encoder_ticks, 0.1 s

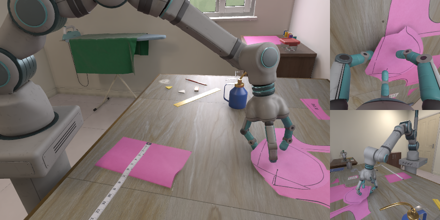R joints 80 45 18 63 -17 47 64, 18 -737 789, -19 -18 -96, -66 -70 26, 69, tips 0 -44 178, 38 22 179, -38 23 178. Camera -535 -455 1220, 89 6 -45, 4 -100 -5
2962,2559,2253,2762,1853,2580,2779,69,0,-44,178,38,22,179,-38,23,178

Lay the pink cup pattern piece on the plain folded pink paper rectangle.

2937,2486,2320,2837,1656,2491,2964,69,0,-45,179,38,22,179,-38,23,178
